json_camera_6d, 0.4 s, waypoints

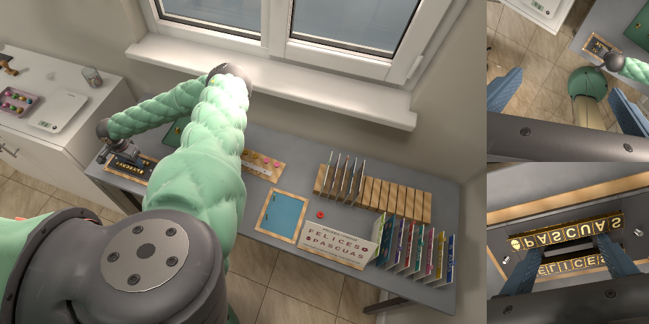R -445 3 1178, 4 52 85, -92 -30 23, 72. L -700 -378 694, 4 52 85, 100 4 -7, 110. Base. Camera 1783, -4 -52 -85
{"right": {"position": [-0.445, 0.003, 1.178], "rotation": [-0.381, 0.797, -0.469, -0.924, -0.304, 0.234], "gripper": 0.072}, "left": {"position": [-0.700, -0.378, 0.694], "rotation": [0.069, -0.853, 0.517, 0.997, 0.037, -0.072], "gripper": 0.110}, "base": [0.000, 0.000, 0.000]}

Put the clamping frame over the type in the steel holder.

{"right": {"position": [-0.446, -0.008, 1.157], "rotation": [-0.382, 0.798, -0.465, -0.923, -0.304, 0.236], "gripper": 0.072}, "left": {"position": [-0.701, -0.378, 0.694], "rotation": [0.069, -0.854, 0.516, 0.997, 0.037, -0.072], "gripper": 0.110}, "base": [0.000, 0.000, 0.000]}
